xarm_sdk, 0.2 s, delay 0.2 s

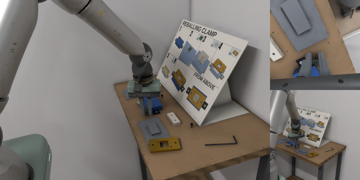R 500 184 21, 1 1 -100, -93 37 0, 14. Camera 332 -482 482, 17 86 -47, 96 -25 -11
arm.set_servo_cartesian([499.8, 184.1, 21.3, -179.9, 0.6, -111.9])
arm.set_gripper_position(107)

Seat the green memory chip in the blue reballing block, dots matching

arm.set_servo_cartesian([496.9, 176.3, 21.3, -180.1, -0.3, -112.2])
arm.set_gripper_position(51)
